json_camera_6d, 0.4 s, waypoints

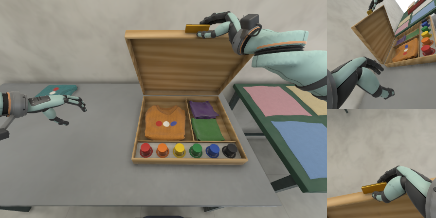R 115 -237 360, -82 -16 55, 35 -90 26, 23, tips 13 21 104, 18 57 105, 4 57 105. L -298 21 407, 17 53 83, -65 70 -31, 53, tips 13 -6 104, 18 -72 105, 3 -72 105. Base. Head 0 35. Camera 510, 0 -69 -72
{"right": {"position": [0.115, -0.237, 0.360], "rotation": [-0.458, -0.404, -0.792, 0.351, -0.901, 0.256], "gripper": 0.023, "thumb": [0.013, 0.021, 0.104], "index": [0.018, 0.057, 0.105], "middle": [0.004, 0.057, 0.105]}, "left": {"position": [-0.298, 0.021, 0.407], "rotation": [0.741, 0.485, -0.464, -0.648, 0.696, -0.308], "gripper": 0.053, "thumb": [0.013, -0.006, 0.104], "index": [0.018, -0.072, 0.105], "middle": [0.003, -0.072, 0.105]}, "base": [0.000, 0.000, 0.000], "head": [0.001, 0.612]}

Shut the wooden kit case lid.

{"right": {"position": [0.115, -0.168, 0.336], "rotation": [-0.464, -0.183, -0.867, 0.217, -0.972, 0.089], "gripper": 0.023, "thumb": [0.013, 0.021, 0.104], "index": [0.018, 0.057, 0.105], "middle": [0.003, 0.057, 0.105]}, "left": {"position": [-0.298, 0.021, 0.407], "rotation": [0.742, 0.484, -0.463, -0.647, 0.697, -0.310], "gripper": 0.053, "thumb": [0.012, -0.006, 0.104], "index": [0.018, -0.072, 0.105], "middle": [0.003, -0.071, 0.105]}, "base": [0.000, 0.000, 0.000], "head": [0.003, 0.612]}
